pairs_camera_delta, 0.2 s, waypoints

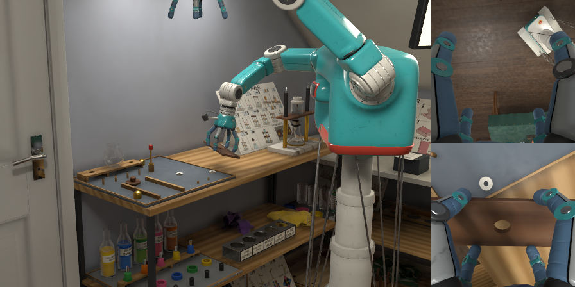R 22 12 2197, -17 97 18, 40 -9 91, 97, tips 0 -55 124, 53 0 123, 0 55 123, -53 0 123. L -48 -350 1542, 0 97 24, 4 -24 97, 126, tips 0 73 123, 73 0 123, 0 -73 123, -73 0 123. Base. Camera 1493, 0 -97 -24

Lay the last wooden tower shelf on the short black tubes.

R: position x=+1 y=+0 z=+1 grip=-15 thumb thumb_x=+0 thumb_y=+15 thumb_z=+0 index index_x=-23 index_y=+0 index_z=-1 middle middle_x=+0 middle_y=-24 middle_z=+0 ring ring_x=+23 ring_y=+0 ring_z=-2 | L: position x=+0 y=+0 z=+1 rotation rx=+0.0 ry=+0.1 rz=-0.1 middle middle_x=+0 middle_y=+0 middle_z=+0 | base forward=-25 left=+5 turn_left=-5.2
